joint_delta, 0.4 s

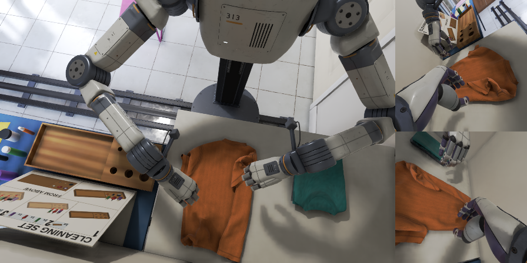R joints 60 44 -67 101 76 -55 -20, 562 -103 123, 13 1 -99, 37 93 6, 31, tips 15 24 124, 21 69 126, 4 70 125, -12 70 121, -28 71 109. L joints 44 46 -48 118 69 -70 -13, 472 116 134, 6 3 -100, -37 93 0, 30, tips 15 -24 125, 21 -69 125, 4 -70 125, -12 -70 122, -28 -72 109. Torso joints 689. Base. Camera 600 -39 893, -29 -8 -95, -19 98 -2

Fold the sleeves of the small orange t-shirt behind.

R538397493312490498397501t500499500l500500500 L497459476532477478559501t500501499i500500500m500500500r500500500l500500500 B500500500
